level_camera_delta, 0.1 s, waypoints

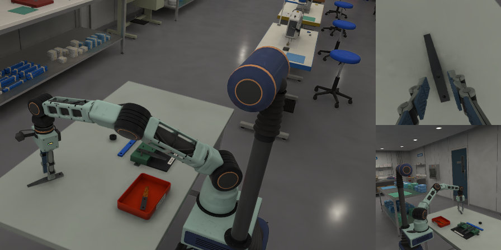R -415 927 1124, 1 100 0, -62 0 78, 36. Base. Camera 1828, 6 51 86, 99 -12 0

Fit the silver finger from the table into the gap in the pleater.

R499518499500500501500 B500499500
